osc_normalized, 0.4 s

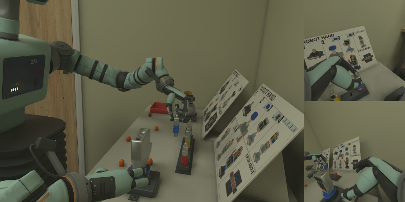R 571 -281 152, -11 92 -38, 98 16 8, 63, tips 12 1 104, 18 77 105, 3 77 105. L 636 31 170, 1 -55 -83, -100 -1 -1, 6, tips 13 -26 104, 13 -53 105, 5 -36 56. Base. Camera 707 -669 411, -21 94 -26, 97 22 4

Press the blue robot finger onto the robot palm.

[-0.001, -0.002, 0.000, 0.000, 0.000, 0.000, -0.58, 0.000, 0.000, 0.000, 0.000, 0.000, 0.000, 0.000, 0.000, 0.000, -0.200, -0.437, 0.314, 0.006, 0.010, -0.008, 1.00, 0.000, 0.000, 0.000, 0.000, 0.000, 0.000, 0.000, -0.003, -0.009, 0.000, 0.000, 0.000]
